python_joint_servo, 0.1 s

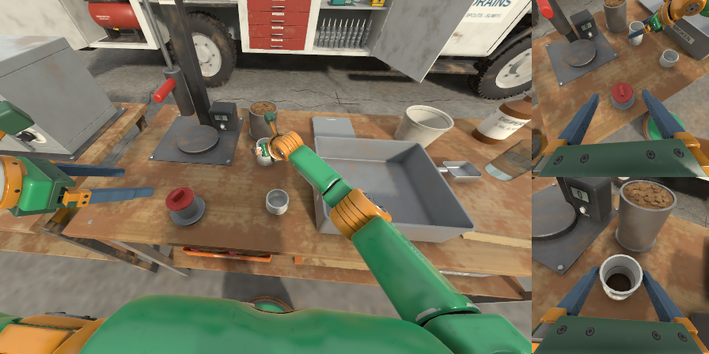R joints 67 -6 -58 43 -148 49 23, 595 47 59, 68 29 -67, 40 -92 1, 80. L joints -7 66 62 130 -78 106 4, 309 286 215, 59 -28 -76, -44 -90 -1, 80. Torso joints 750. Camera 128 9 492, 61 5 -79, 8 -100 0
right.servo_j([1.161, -0.105, -1.007, 0.751, -2.589, 0.847, 0.403])
right.gripper.move(0.080)
left.servo_j([-0.124, 1.155, 1.088, 2.263, -1.362, 1.842, 0.064])
left.gripper.move(0.080)
torso.move(0.750)

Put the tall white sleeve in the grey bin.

right.servo_j([1.163, -0.107, -1.010, 0.748, -2.592, 0.852, 0.402])
right.gripper.move(0.040)
